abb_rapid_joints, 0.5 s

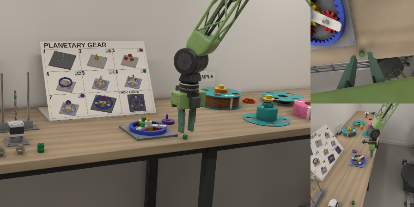R joints -4 35 114 0 31 23, 770 49 25, 0 0 -100, -33 -94 0, 30. Torso joints 523. Base. Camera -38 1381 521, 56 -79 -25, -81 -59 6
MoveAbsJ [-3.9,35.4,114.0,0.1,30.6,23.1], vmax, fine, tool0;
g_MoveTo 29.8;
Set_torso [523.4];
Set_base [0.0,0.0,0.0];

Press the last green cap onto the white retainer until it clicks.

MoveAbsJ [-4.1,36.6,114.4,0.1,29.0,23.2], vmax, fine, tool0;
Set_base [0.1,0.0,0.0];
